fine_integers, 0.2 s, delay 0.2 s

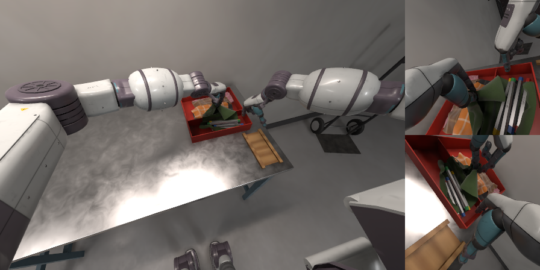R 607 -418 83, -20 -24 -95, 89 35 -28, 85, tips 22 -14 152, 22 129 153, 8 54 93. L 744 -262 114, 11 -16 -98, -59 78 -20, 0, tips 20 -48 151, 25 -66 153, 8 -56 79. Base. Head -14 54. Camera 163 -18 673, 56 -14 -81, -25 -97 0
60713,-41805,8337,-17002,-25505,4886,8508,2168,-1377,15187,2171,12943,15282,831,5398,9276,74378,-26166,11362,-9754,29150,-2964,0,1984,-4788,15150,2528,-6629,15329,846,-5578,7872,0,0,0,-2502,9512

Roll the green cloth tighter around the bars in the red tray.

60649,-41712,6442,-17001,-25521,4897,8509,2184,-1386,15200,2110,12954,15334,828,5392,9340,74400,-26142,11367,-9758,29147,-2968,0,2484,-7548,13975,3002,-4067,14103,846,-5583,7866,4,9,1,-2481,9511
